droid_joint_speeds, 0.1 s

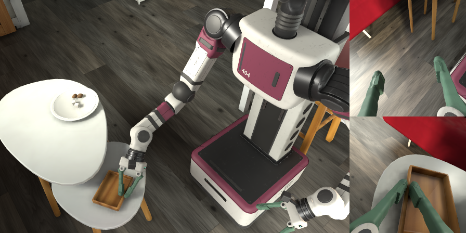R joints 22 8 55 -128 35 -57, 583 -110 424, 69 42 -59, 52 -85 1, 5. L joints -35 32 99 -90 35 -83, 283 270 428, 65 -43 -63, -58 -81 -5, 100. Torso joints 409. Camera 758 378 1392, -42 -51 -75, -78 63 1

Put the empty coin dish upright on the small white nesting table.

[-0.01, 0.00, 0.00, 0.01, -0.02, -0.03, 0.80, 0.00, 0.00, 0.00, 0.00, 0.00, 0.00, 0.00, 0.000]
